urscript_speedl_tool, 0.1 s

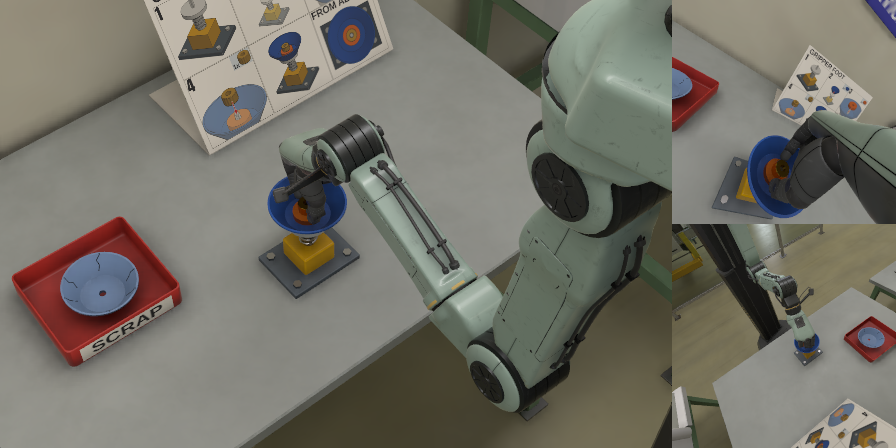R -54 1296 1078, 1 100 -1, -40 1 91, 19, tips 19 30 148, 20 83 150, 8 53 88, -13 48 80. Base. Camera 1442, -1 78 62, 100 1 0

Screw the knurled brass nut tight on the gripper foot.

speedl(in_tool([0.003, 0.002, 0.002, -0.01, 0.00, -1.17]), a=5)
rq_move(214)
set_thumb([0.000, 0.000, 0.000])
set_index([0.000, 0.000, 0.000])
set_middle([0.000, 0.000, 0.000])
set_ring([0.000, 0.000, 0.000])
set_base([0.000, 0.000, 0.00])
